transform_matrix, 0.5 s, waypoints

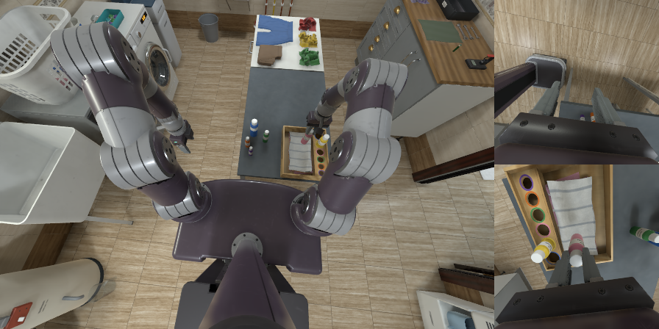R 476 -268 1006, 0 0 -100, 0 100 0, 24. L 326 302 1052, 0 0 -100, 100 -1 0, 60. Base. Camera -1 5 1712, 36 3 -93, 9 -100 0
right matrix: -1.000 -0.001 -0.003 0.476 -0.001 1.000 0.001 -0.268 0.003 0.001 -1.000 1.006; gripper: 0.024
left matrix: 0.008 1.000 0.001 0.326 1.000 -0.008 0.003 0.302 0.003 0.001 -1.000 1.052; gripper: 0.060
base: 0.000 0.000 0.000

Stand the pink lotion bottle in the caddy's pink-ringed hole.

right matrix: -1.000 -0.001 -0.005 0.442 -0.001 1.000 0.000 -0.360 0.005 0.000 -1.000 1.000; gripper: 0.021
left matrix: 0.008 1.000 0.001 0.325 1.000 -0.008 0.004 0.302 0.004 0.001 -1.000 1.052
